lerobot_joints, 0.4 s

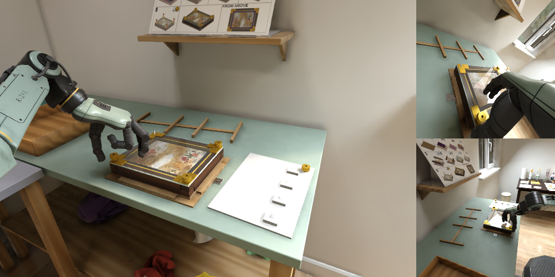R joints -61 6 98 -38 -98 78, 407 332 73, 2 -1 -100, 91 -41 2, 84, tips 19 4 149, 31 108 150, 8 108 150, -13 49 80. Torso joints 740. Base. Camera 242 -281 411, 53 71 -46, 79 -61 -3
{"j1.pos": -61.0, "j2.pos": 5.8, "j3.pos": 98.4, "j4.pos": -38.3, "j5.pos": -98.3, "j6.pos": 77.6, "grip.pos": 73, "thumb_x.pos": 18.9, "thumb_y.pos": 4.4, "thumb_z.pos": 148.8, "index_x.pos": 31.0, "index_y.pos": 107.5, "index_z.pos": 150.3, "middle_x.pos": 8.1, "middle_y.pos": 107.7, "middle_z.pos": 149.9, "ring_x.pos": -13.3, "ring_y.pos": 48.6, "ring_z.pos": 79.6, "t1.pos": 740.0, "forward.pos": 0.0, "left.pos": 0.0, "turn_left.pos": 0.0}

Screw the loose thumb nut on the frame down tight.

{"j1.pos": -60.2, "j2.pos": 5.8, "j3.pos": 98.3, "j4.pos": -38.2, "j5.pos": -97.7, "j6.pos": 77.0, "grip.pos": 73, "thumb_x.pos": 19.0, "thumb_y.pos": 4.3, "thumb_z.pos": 148.8, "index_x.pos": 30.9, "index_y.pos": 107.8, "index_z.pos": 150.3, "middle_x.pos": 8.1, "middle_y.pos": 107.9, "middle_z.pos": 150.0, "ring_x.pos": -13.2, "ring_y.pos": 48.5, "ring_z.pos": 79.0, "t1.pos": 740.0, "forward.pos": -0.1, "left.pos": 0.0, "turn_left.pos": 0.0}
